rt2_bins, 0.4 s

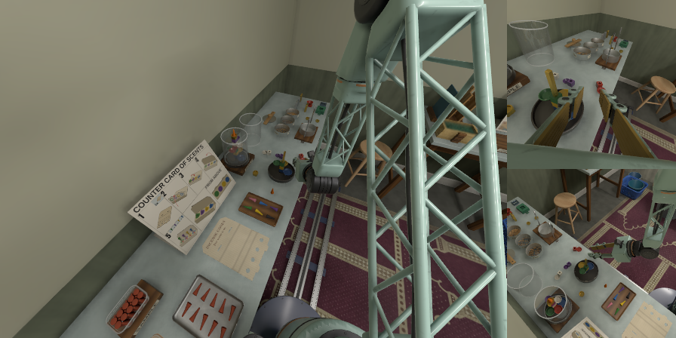R 727 284 123, 77 30 -56, 36 -93 1, 43. Base. Camera 49 244 781, 59 28 -76, 43 -90 0

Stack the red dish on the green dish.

0 193 124 115 127 130 177 193 128 128 128
